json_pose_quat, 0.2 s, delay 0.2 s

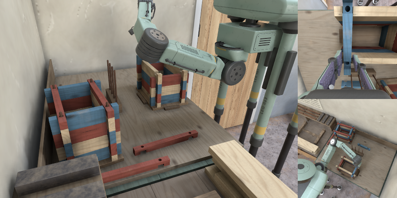R 467 -352 1021, -1 -1 -100, 0 100 -1, 30. Base. Camera 843 673 1340, -32 -82 -47, -93 36 1
{"arm": {"position": [0.467, -0.352, 1.021], "rotation": [0.003, -0.001, -1.000, 0.007], "gripper": 0.030}, "base": [0.000, 0.000, 0.000]}

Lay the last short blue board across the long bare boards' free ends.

{"arm": {"position": [0.486, -0.349, 1.053], "rotation": [-0.001, 0.025, -1.000, 0.008], "gripper": 0.038}}
